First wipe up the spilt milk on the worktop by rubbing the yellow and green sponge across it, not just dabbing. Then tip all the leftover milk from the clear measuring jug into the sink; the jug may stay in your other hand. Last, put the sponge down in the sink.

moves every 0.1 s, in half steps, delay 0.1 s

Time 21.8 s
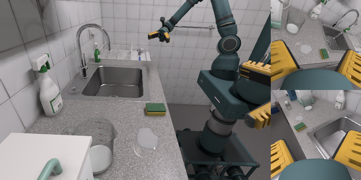C531 R533543490454530417412497547087e611467515 L554534314416535542527459587087e633462345

hold
R490500488496500499500
R476498468491500496500
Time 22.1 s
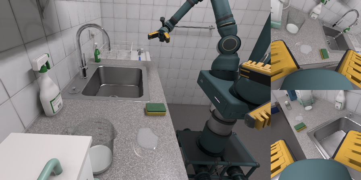C531 R532543490454530417412497548087e611467515 L554534314416535542527459587087e633462345

R459496442486500492500
R445494421482500489500
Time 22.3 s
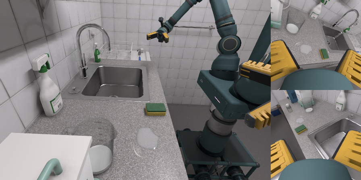C531 R529543486455528415412501547087e609468515 L554534314416535542527459587087e633462345

R438496408481500485500
R439498401483502483500
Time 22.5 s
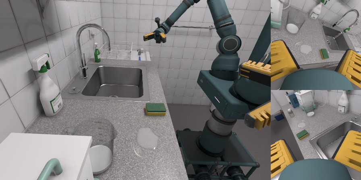C531 R523542477456524413412508547087e605470514 L554534314416535542527459587087e633462345

R443500401487506482500
R447504400490508481500
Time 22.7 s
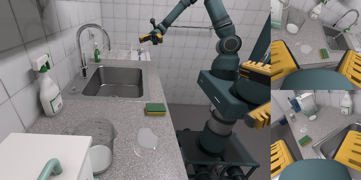C531 R517542467457522412413516547087e599472513 L554534314416535542527459587087e633462345

R450510395494508479500
R454516395496510478500
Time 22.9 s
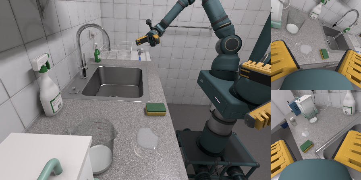C531 R512543456456522413416524548087e594473510 L554534314416535542527459587087e633462345

R460520393500512478500
R466526394504514475500
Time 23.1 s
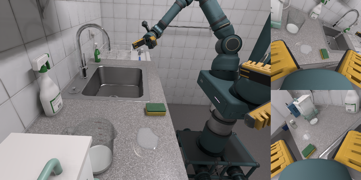C531 R507545445455524414419531551087e589475506 L554534314416535542527459587087e633462345

R474534393509514472500
R481542396513516471500
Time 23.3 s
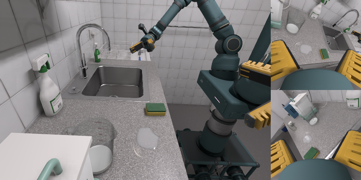C531 R504548434454530416425537555087e584476502 L554534314416535542527459587087e633462345

R487550399517518472500
R496554409519520472500
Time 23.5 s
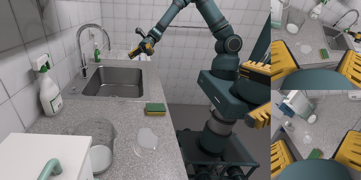C531 R502552423453539421432542561087e580477496 L554534314416535542527459587087e633462345

R506558420522520474500
R513558428524520475500
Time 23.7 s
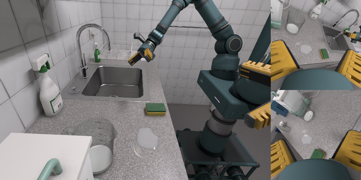C531 R502558414452549427441544568087e576478490 L554534314416535542527459587087e633462345

R519558439526518475500
R525558449526518477500
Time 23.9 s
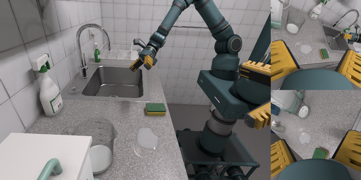C531 R503564407452559435450542575087e574479482 L554534314416535542527459587087e633462345

R529558458527520479500
R536556461529520478500
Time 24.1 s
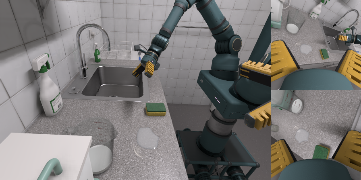C531 R506571402454569444458539582087e573479473 L554534314416535542527459587087e633462345

R539554468529518478500
R540552476529518480500
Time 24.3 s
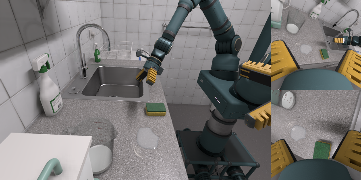C531 R510576398456577454467533588087e575479462 L554534314416535542527459587087e633462345

R545550481531518482500
R550546485531518482500
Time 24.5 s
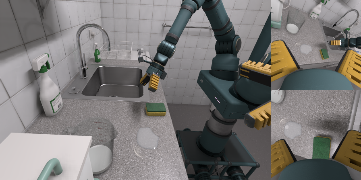C531 R514582396459584465475526593087e576479454 L554534314416535542527459587087e633462345

R553542488531518482500
R552538495530518484500
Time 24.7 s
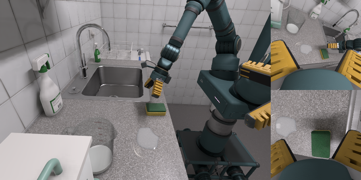C531 R519586394463590477482517597087e578480447 L554534314416535542527459587087e633462345

R544528498526514487500
R536520499521510490500
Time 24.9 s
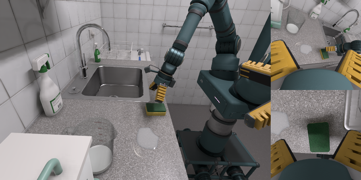C531 R525590394467594489489507599087e580481441 L554534314416535542527459587087e633462345

R524512500513506494500
hold
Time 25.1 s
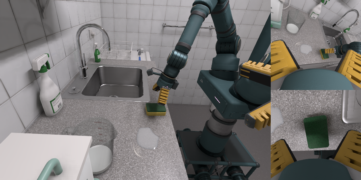C531 R528592394470595497492501600087e580482438 L554534314416535542527459587087e633462345

hold
R498504500
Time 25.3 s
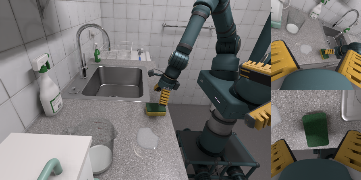C531 R529592394470595498493500600087e581483437 L554534314416535542527459587087e633462345

R496522501
R494542499
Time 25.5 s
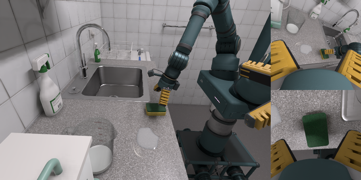C531 R529593394470595498493500600087e581483437 L554534314416535542527459587087e633462345

R491558498500500498500
R491562498
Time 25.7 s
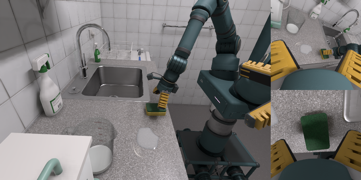C531 R528598393470595498493500600087e579485435 L554534314416535542527459587087e633462345

R494556499
R496538499
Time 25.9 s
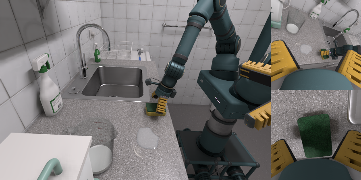C531 R527603393471596498493500600087e577490432 L554534314416535542527459587087e633462345

R498520498
hold
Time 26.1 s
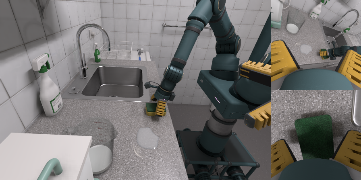C531 R527608393471596498493500600087e576493430 L554534314416535542527459587087e633462345

hold
R500498500500500500460
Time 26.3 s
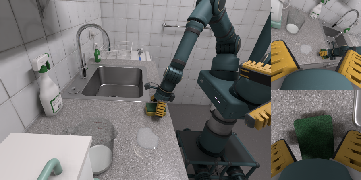C531 R527609393471596498493500600087e575493429 L554534314416535542527459587087e633462345

R500500500500500500460
R500500500500500500460
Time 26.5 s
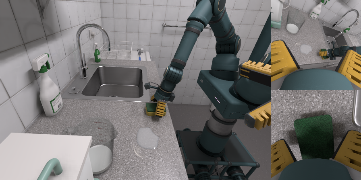C531 R527608393471596498493500600087e575493430 L554534314416535542527459587087e633462345

hold
R500500500500500500460
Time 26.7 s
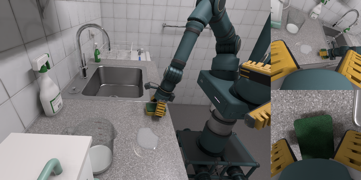C531 R527608393471596498493500600077e575493430 L554534314416535542527459587087e633462345

hold
hold
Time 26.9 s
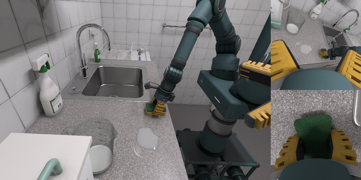C531 R527608393471596498493500600049e575493430 L554534314416535542527459587087e633462345

hold
R500500500500500500496
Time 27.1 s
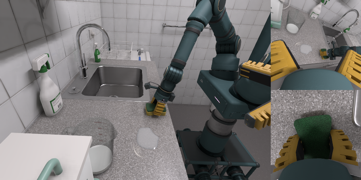C531 R527608393471596498493500600049e575493430 L554534314416535542527459587087e633462345

hold
hold
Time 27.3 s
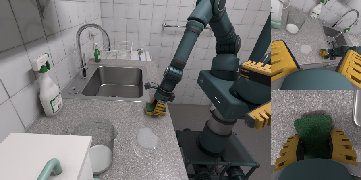C531 R527608393471596498493500600048e575493430 L554534314416535542527459587087e633462345

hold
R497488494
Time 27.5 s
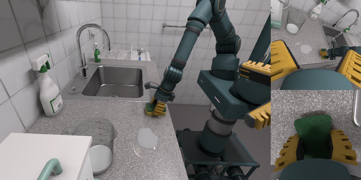C531 R527608393471596498493500600048e576493430 L554534314416535542527459587087e633462345

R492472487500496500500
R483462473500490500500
